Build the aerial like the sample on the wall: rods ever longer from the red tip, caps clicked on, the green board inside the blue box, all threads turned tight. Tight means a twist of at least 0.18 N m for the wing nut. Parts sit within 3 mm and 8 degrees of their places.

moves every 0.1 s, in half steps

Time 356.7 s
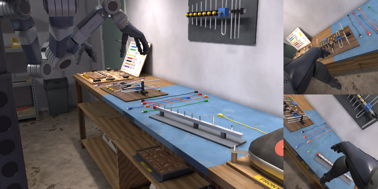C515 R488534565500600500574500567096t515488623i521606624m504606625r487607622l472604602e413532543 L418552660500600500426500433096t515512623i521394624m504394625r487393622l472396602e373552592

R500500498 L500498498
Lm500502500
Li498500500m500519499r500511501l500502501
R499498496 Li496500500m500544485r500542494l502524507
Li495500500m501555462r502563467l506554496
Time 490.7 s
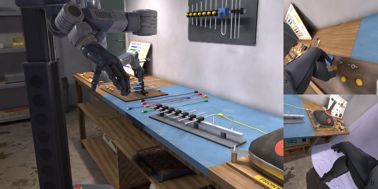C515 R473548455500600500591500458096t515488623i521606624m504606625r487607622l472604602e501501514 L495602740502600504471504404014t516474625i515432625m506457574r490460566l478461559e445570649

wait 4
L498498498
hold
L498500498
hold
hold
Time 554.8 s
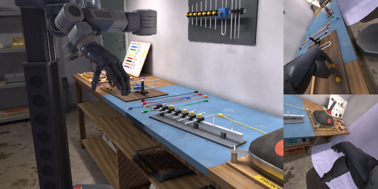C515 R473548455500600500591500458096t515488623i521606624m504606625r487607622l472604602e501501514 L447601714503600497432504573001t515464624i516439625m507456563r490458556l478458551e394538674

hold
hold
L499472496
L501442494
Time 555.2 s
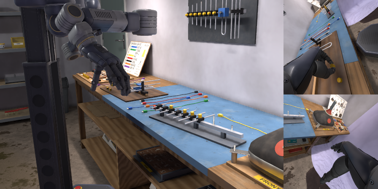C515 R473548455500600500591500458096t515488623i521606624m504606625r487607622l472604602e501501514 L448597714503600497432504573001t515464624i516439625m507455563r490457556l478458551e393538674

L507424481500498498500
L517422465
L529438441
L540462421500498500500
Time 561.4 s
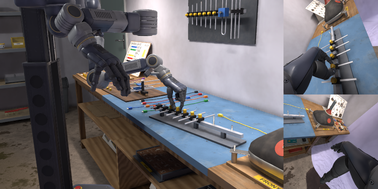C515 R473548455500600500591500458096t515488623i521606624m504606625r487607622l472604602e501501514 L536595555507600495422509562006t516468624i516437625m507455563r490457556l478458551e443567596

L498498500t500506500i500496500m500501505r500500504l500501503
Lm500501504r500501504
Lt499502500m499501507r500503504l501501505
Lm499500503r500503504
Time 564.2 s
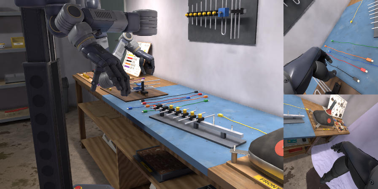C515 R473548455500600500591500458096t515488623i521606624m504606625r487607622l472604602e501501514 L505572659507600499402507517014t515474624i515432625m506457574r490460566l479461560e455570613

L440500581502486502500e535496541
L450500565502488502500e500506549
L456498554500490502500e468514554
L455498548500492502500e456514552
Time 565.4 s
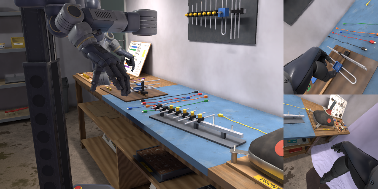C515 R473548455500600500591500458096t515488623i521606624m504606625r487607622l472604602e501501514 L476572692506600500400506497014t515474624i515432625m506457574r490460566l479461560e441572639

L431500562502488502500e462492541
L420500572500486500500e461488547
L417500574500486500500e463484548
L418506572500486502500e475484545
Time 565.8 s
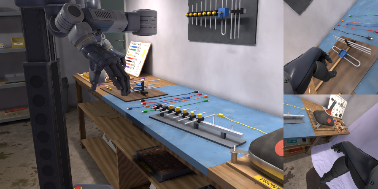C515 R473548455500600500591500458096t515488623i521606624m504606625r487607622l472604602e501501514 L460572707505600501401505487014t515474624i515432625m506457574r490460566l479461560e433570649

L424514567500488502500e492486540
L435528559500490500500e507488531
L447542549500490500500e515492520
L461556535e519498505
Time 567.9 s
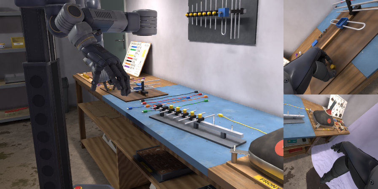C515 R473548455500600500591500458096t515488623i521606624m504606625r487607622l472604602e501501514 L443608722504600501403505477014t515474624i515432625m506457574r490460566l479461560e438570650

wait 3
L498500498
hold
hold
Lt500498500i500504500
Lt500496500i500505500
Li500506500
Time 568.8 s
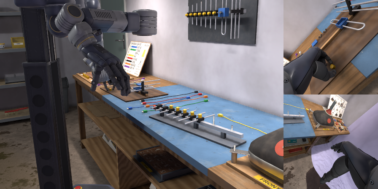C515 R473548455500600500591500458096t515488623i521606624m504606625r487607622l472604602e501501514 L443608722504600501403505477010t515471624i515436626m506457574r490460566l479461560e438570650

L500500498t501496500i501506500
Lt501496500i501506500
Li501506500
L498500500t500496500i500506500
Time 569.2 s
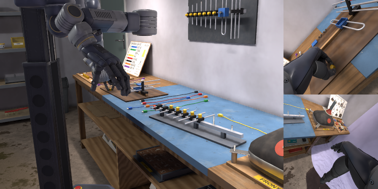C515 R473548455500600500591500458096t515488623i521606624m504606625r487607622l472604602e501501514 L443608722504600501403505477004t515468624i516441626m506457574r490460566l479461560e438570649

Lt500498499i500504498
Lt500493498i501507497m500500498r500500498l500500498
Lt501489496i502511495m500500497r500500497l501500497
L498498500m500500497
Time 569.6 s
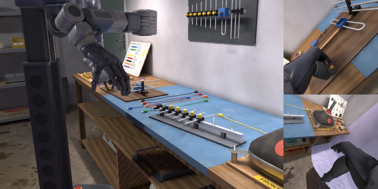C515 R473548455500600500591500458096t515488623i521606624m504606625r487607622l472604602e501501514 L443608722504600501403505477002t515468624i516443625m506457572r490460564l479461558e438570649

L498486500t501488497m500500497r500500497l501499497
L498472500m500500497r500500497
L500466498m500500497l501500498
L500466498m500500497r500500497l500500498
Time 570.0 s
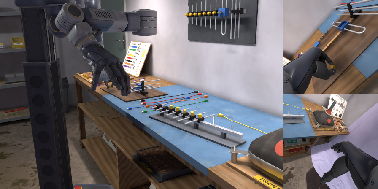C515 R473548455500600500591500458096t515488623i521606624m504606625r487607622l472604602e501501514 L443602722504600501403505477002t515467624i516443625m506456568r490460561l479460555e438570650

L498478500
L498492500m500500497r500499497l500500498
hold
Lm500500497r500499498l500499498
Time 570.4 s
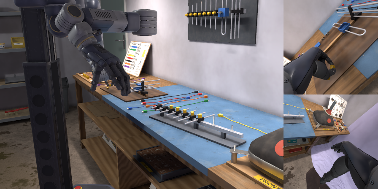C515 R473548455500600500591500458096t515488623i521606624m504606625r487607622l472604602e501501514 L443601722504600501403505477002t515467624i516443625m506456565r490459558l479460553e438570651

L498496500
L500474498
L502448498m500499499r500499499l500499499
L512430488
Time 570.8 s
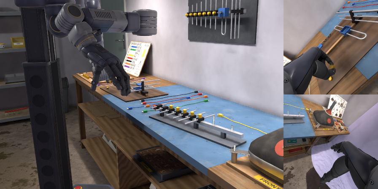C515 R473548455500600500591500458096t515488623i521606624m504606625r487607622l472604602e501501514 L443593722504600501403505477002t515467624i516443625m506456563r490458557l478459551e439569652

L524424476
L544436458498498500500i502510497r499499499
L562458443
L574482433500498500500
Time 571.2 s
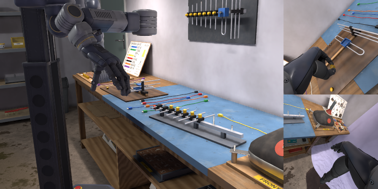C515 R473548455500600500591500458096t515488623i521606624m504606625r487607622l472604602e501501514 L455581712504600501403504476002t515467624i517443626m507455563r490457556l478459551e441570649

L578494429500498500500
L578498429
L578500429500498498500
L578500429500496498500
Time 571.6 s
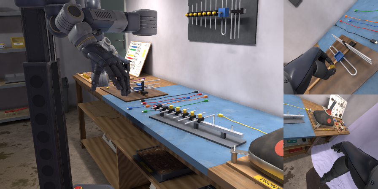C515 R473548455500600500591500458096t515488623i521606624m504606625r487607622l472604602e501501514 L472581696503600501403504474002t515467624i517442626m507455563r490457556l478459551e440574632

L578500429
L575500427500498500500
L573500425500498500500
L570500422500498500500
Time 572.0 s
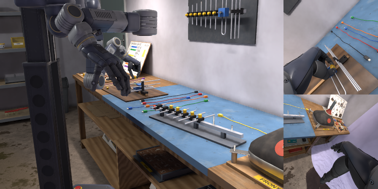C515 R473548455500600500591500458096t515488623i521606624m504606625r487607622l472604602e501501514 L489581680503600502404503473002t515466624i517442626m507455563r490457556l478459551e433574620

L568500418498498500500
L564498417498496500500
L559498414
L554500410500498498500
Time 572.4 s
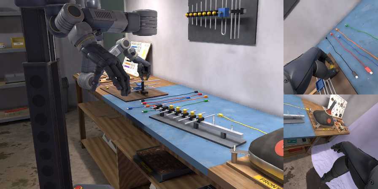C515 R473548455500600500591500458096t515488623i521606624m504606625r487607622l472604602e501501514 L503581661502600501404502471002t515466624i517442626m507455563r490457556l478459551e426573617

L550500407500498498500
L543498404500496500500
L539498403
L535500401
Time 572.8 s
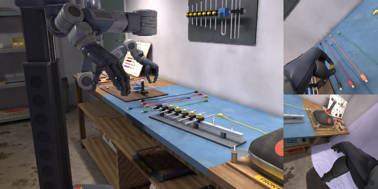C515 R473548455500600500591500458096t515488623i521606624m504606625r487607622l472604602e501501514 L513581640502600502405502469002t515466624i517442626m507455563r490457556l478459551e423572620

L531500400498498500500
L524500397498496500500t502490497r500499500
L520500396
L516500396500498500500
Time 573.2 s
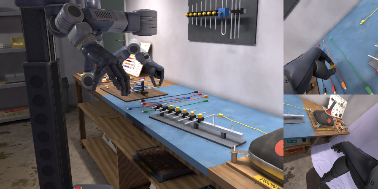C515 R473548455500600500591500458096t515488623i521606624m504606625r487607622l472604602e501501514 L518581617502600501406502467002t516467624i517443626m507455563r490457556l478459551e429573627

L514498397500496500500
L513498395498496500500
L511500395
L511500395498498502500
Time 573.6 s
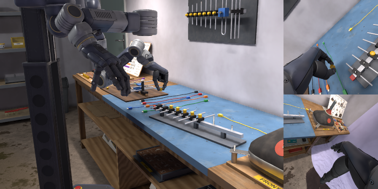C515 R473548455500600500591500458096t515488623i521606624m504606625r487607622l472604602e501501514 L521581594501600501406502465002t516467624i517443626m507455563r490457556l478459551e446573631

L512500397e605476487
L511508403498498500500
L508520414498498500500
L505536441498498500500
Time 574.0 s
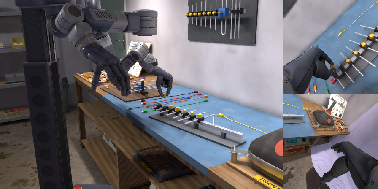C515 R473548455500600500591500458096t515488623i521606624m504606625r487607622l472604602e501501514 L524584573501600501407501463002t516467624i517443626m507455563r490457556l478459551e465568626

L502546473
L499532494
L498512500
L498500502
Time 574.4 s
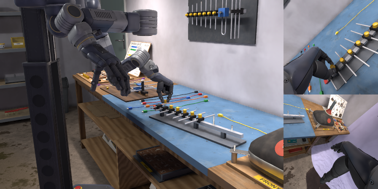C515 R473548455500600500591500458096t515488623i521606624m504606625r487607622l472604602e501501514 L524590571501600501407501463002t516467624i517443626m507455563r490457556l478459551e464569625

hold
hold
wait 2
L499498504
hold
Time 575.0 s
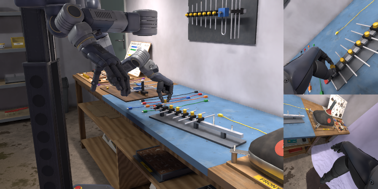C515 R473548455500600500591500458096t515488623i521606624m504606625r487607622l472604602e501501514 L524590571501600501407501463002t516467624i517443626m507455563r490457556l478459551e464569625

hold
hold
L496506503502500500500
L494512503504500499500
L496514503
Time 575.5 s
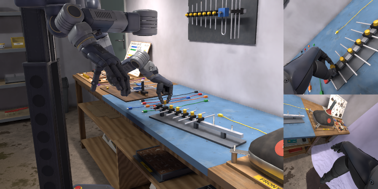C515 R473548455500600500591500458096t515488623i521606624m504606625r487607622l472604602e501501514 L524592572501600502407502463002t516467624i517443626m507455563r490457556l478459551e463569625

L498512502
L498510502
L498510502
hold
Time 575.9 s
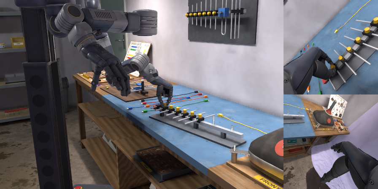C515 R473548455500600500591500458096t515488623i521606624m504606625r487607622l472604602e501501514 L524594572501600503407502463002t516467624i517443626m507455563r490457556l478459551e462569626

hold
hold
Lt501495498i501505498
Lt501500500i500501500
Lt500501500i500498500
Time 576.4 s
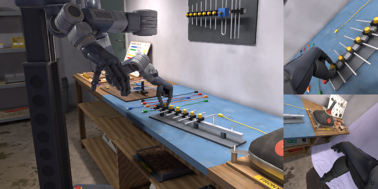C515 R473548455500600500591500458096t515488623i521606624m504606625r487607622l472604602e501501514 L524594572501600503407502463004t516468624i517442626m507455563r490457556l478459551e462569626

Lt500503500i500497500
Lt500504500i500496500
Lt499507500i499492500m500500502r500501502l500501501
Lt499504500m500501505r500500504l501503503
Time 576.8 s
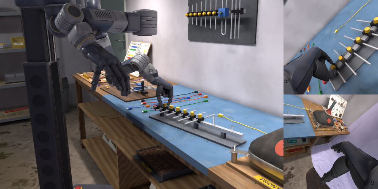C515 R473548455500600500591500458096t515488623i521606624m504606625r487607622l472604602e501501514 L524594572501600503407502463013t516473624i516435626m507455564r490457557l478459551e462569626

Lm500501504r500501504l501502505
Li499499500m500501506r500503504
Lm500499504r500503504
L498484502m500499504r500501504l500499503
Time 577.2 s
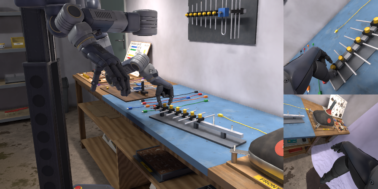C515 R473548455500600500591500458096t515488623i521606624m504606625r487607622l472604602e501501514 L524594572501600503407502463015t515474624i515433626m507456571r490460562l479461556e462569626

L498458502m500500502r500499503
L496438515m500500502r500500502l500500502
L494428537m500500502r500500502l500500501
L490440564500498500500
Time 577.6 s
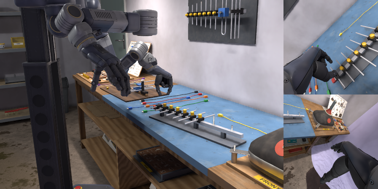C515 R473548454500600500591501458096t515488623i521606624m504606625r487607622l472604602e501501514 L523581577501600502407502463015t515474624i515433626m507456573r490460565l478460558e464568625

L484466592l501500501
L481486606500498500500
L481494610
L483500610502498498500
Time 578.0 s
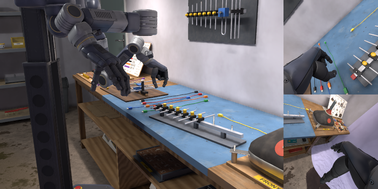C515 R473548455500600500591500458096t515488623i521606624m504606625r487607622l472604602e501501514 L520578600501600502408502462015t515474624i515433626m507456574r490460566l479460559e450572631

L483500610
L481500610500498500500
L481500610500498500500
L479500611502498500500
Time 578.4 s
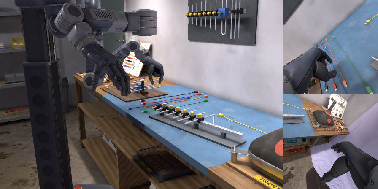C515 R473548455500600500591500458096t515488623i521606624m504606625r487607622l472604602e501501514 L516578624501600502408502461015t515474624i515433626m507456574r490460566l479460559e431574628

L475500609502498498500
L469500608
L465500607500498500500
L462500605500496500500
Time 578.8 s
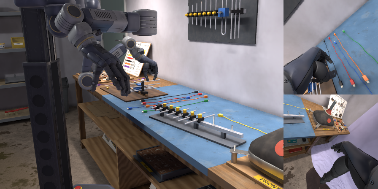C515 R473548455500600500591500458096t515488623i521606624m504606625r487607622l472604602e501501514 L509578647502600502409502459015t515474624i515433626m507456574r490460566l479460559e424573620

L458500602
L451500601
L447498600502498500500
L443500596
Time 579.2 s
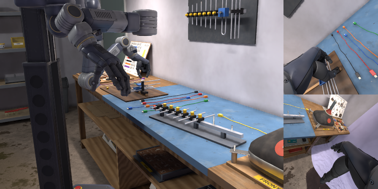C515 R473548455500600500591500458096t515488623i521606624m504606625r487607622l472604602e501501514 L499578669502600502409503458015t515474624i515433626m507456574r490460566l479460559e427573618

L438500593500498498500
L433500590
L429500588502498500500
L427500585
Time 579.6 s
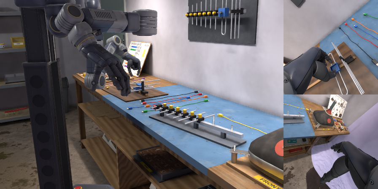C515 R473548455500600500591500458096t515488623i521606624m504606625r487607622l472604602e501501514 L484578689503600502410504457015t515474624i515433626m507456574r490460566l479460559e434574622

L424498581500498500500
L420498580e526498559
L417500578500498500500
L417500576
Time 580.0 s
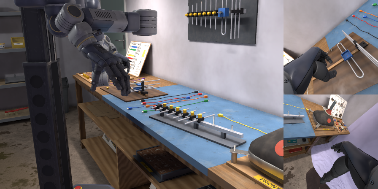C515 R473548455500600500591500458096t515488623i521606624m504606625r487607622l472604602e501501514 L467578706504600502411504455015t515474624i515433626m507456574r490460566l479460559e440573634

L419500574500498500500
L417500576500496500500
L417500576
L420506572
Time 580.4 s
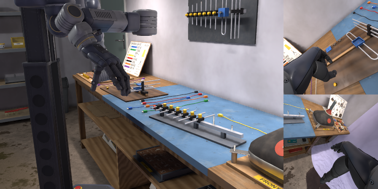C515 R473548455500600500591500458096t515488623i521606624m504606625r487607622l472604602e501501514 L449578722504600502411505454015t515474624i515433626m507456574r490460566l479460559e441570650

L427518564
L438536555502498500500
L454552540
L472562525500498502500e500500502
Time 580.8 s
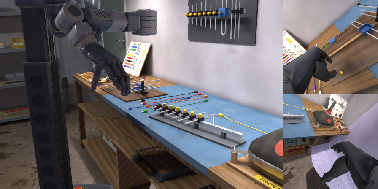C515 R473548455500600500591500458096t515488623i521606624m504606625r487607622l472604602e501501514 L437587733505600502412505453015t515474624i515433626m507456574r490460566l479460559e438566660

L486566512e507504491
L494566503e505508483
L498562498
L498544498
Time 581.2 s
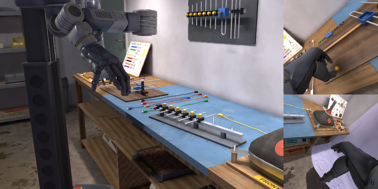C515 R473548455500600500591500458096t515488623i521606624m504606625r487607622l472604602e501501514 L436601734504600501412504453015t515474624i515433626m507456574r490460566l479460559e439567657

L498518498
hold
hold
hold
L500500500
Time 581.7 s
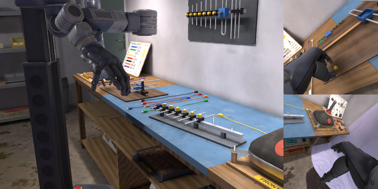C515 R473548455500600500591500458096t515488623i521606624m504606625r487607622l472604602e501501514 L436603734504600502412504453015t515474624i515433626m507456574r490460566l479460559e439567657

L500502500
L500510498
L500518498
L500524498
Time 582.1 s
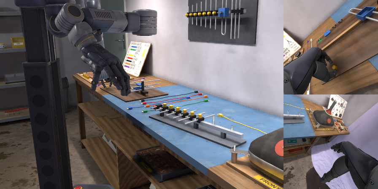C515 R473548455500600500591500458096t515488623i521606624m504606625r487607622l472604602e501501514 L437606734504600502412504453015t515474624i515433626m507456574r490460566l479460559e439568656

L500522498
L498514500
hold
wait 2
Lt499496500i500506500
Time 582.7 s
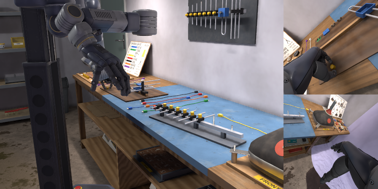C515 R473548455500600500591500458096t515488623i521606624m504606625r487607622l472604602e501501514 L437608734504600502412504453014t516474624i515433626m507456574r490460566l479460559e439568655

hold
Lt499496500i500506500
Lt500496500i501507500
Lt500496500i501506500m500501501
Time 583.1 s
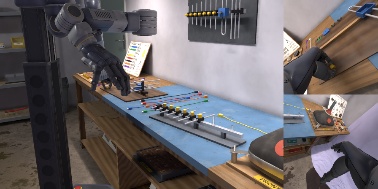C515 R473548455500600500591500458096t515488623i521606624m504606625r487607622l472604602e501501514 L436608734504600502412504453007t515470624i515440626m507456574r490460566l479460559e439568656

Lt500496500i501507500
Lt500499500i500503499
Lt500494498i501507497m500500499r500500499
Lt501490497i502510496m500500497r500500497l500500497
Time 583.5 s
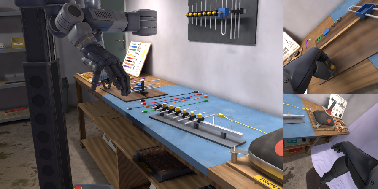C515 R473548455500600500591500458096t515488623i521606624m504606625r487607622l472604602e501501514 L437608734504600502412504453004t515470625i516444626m507457574r490460566l479460559e439568656

Lt501487496i502511496
L498492498m500500497r500500497
L500478498i501511496m500500497r500500497l501499498
L500466500m500500497l501499498
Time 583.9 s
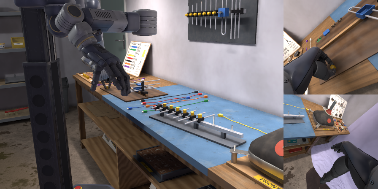C515 R473548455500600500591500458096t515488623i521606624m504606625r487607622l472604602e501501514 L437606734504600502412504453003t515468624i516444625m507457570r490460562l479460556e439568656

L498464500m500500497r500500497l501499498e508494511
L498472500m500500497r500500497l500500498
hold
Li502511496m500500497r500499497l500500498
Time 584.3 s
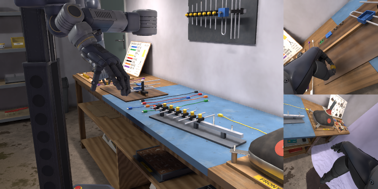C515 R473548455500600500591500458096t515488623i521606624m504606625r487607622l472604602e501501514 L437601734504600502412504453003t515468624i516444625m507456567r490460559l479459553e440567657

hold
Lt502488497m500500497l500499498
hold
L498498498m500499498r500499499
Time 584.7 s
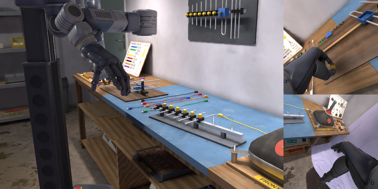C515 R473548455500600500591500458096t515488623i521606624m504606625r487607622l472604602e501501514 L437601734504600502412504453003t515468624i516444626m507456564r490459557l478459551e440567657

hold
L497500496
Lr499499499
hold
hold
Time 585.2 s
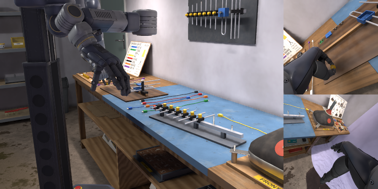C515 R473548455500600500591500458096t515488623i521606624m504606625r487607622l472604602e501501514 L436601734504600502412504453003t515468624i516444626m507455563r490458556l478458551e440567657

L500472498
L503442495
L514424488
L526422475
